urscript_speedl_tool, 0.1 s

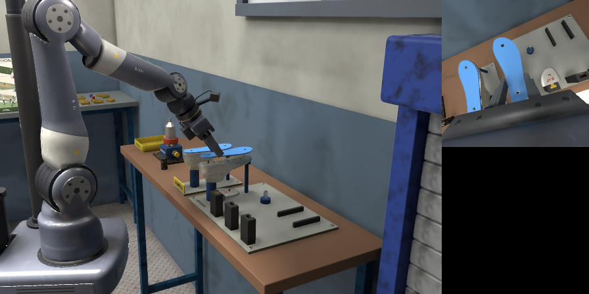R -15 369 1183, 52 83 21, 36 1 -93, 37. Base. Camera 1389, 0 29 96, 100 0 0

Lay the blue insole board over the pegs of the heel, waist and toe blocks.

speedl(in_tool([-0.021, -0.005, 0.033, 0.00, 0.00, 0.00]), a=5)
rq_move(183)
set_base([0.000, 0.000, 0.00])
